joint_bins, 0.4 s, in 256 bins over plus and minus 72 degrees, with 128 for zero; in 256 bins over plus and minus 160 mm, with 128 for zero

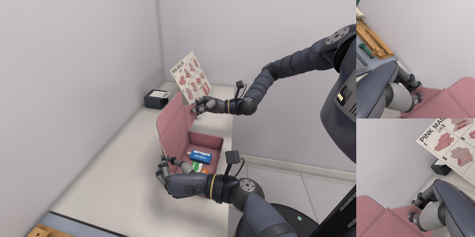R joints 38 51 -77 123 142 67 -1, 542 -141 170, 76 64 -15, 64 -77 1, 0, tips 15 37 124, 21 50 125, 4 50 125, -12 50 121, -28 52 109. L joints 30 53 -65 121 143 54 -4, 554 151 169, 71 -69 -14, -70 -71 0, 0, tips 16 -38 124, 25 -50 126, 4 -51 123, -12 -50 122, -27 -49 109. Torso joints 684. Base. Camera 413 461 543, 25 -79 -56, -96 -28 -4

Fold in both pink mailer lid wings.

123 105 129 126 122 164 116 0 128 129 127 128 127 128 128 127 128 128 128 128 129 129 128 124 107 127 130 121 164 116 0 128 128 128 128 129 127 128 128 128 128 128 128 128 128 128 128 128 128 128
